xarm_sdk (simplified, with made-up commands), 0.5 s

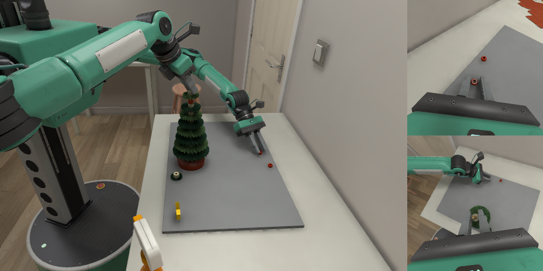R 574 2 293, 30 43 -85, 82 -57 0, 16. L 796 137 31, 58 -49 -65, -64 -77 0, 21. Base. Camera 828 -668 591, -25 80 -55, 95 32 2
right.set_servo_cartesian([573.6, 2.3, 292.8, 179.9, -31.8, 55.1])
right.set_gripper_position(125)
left.set_servo_cartesian([795.5, 136.7, 30.9, 179.8, -49.7, -39.9])
left.set_gripper_position(164)
base.move(0.0, 0.0, 0.0)

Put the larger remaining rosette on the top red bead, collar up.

right.set_servo_cartesian([573.7, 2.1, 279.5, 179.9, -31.8, 55.1])
right.set_gripper_position(241)
left.set_servo_cartesian([796.2, 136.2, 29.8, 179.7, -49.7, -39.8])
left.set_gripper_position(117)
base.move(0.1, -0.2, 0.0)
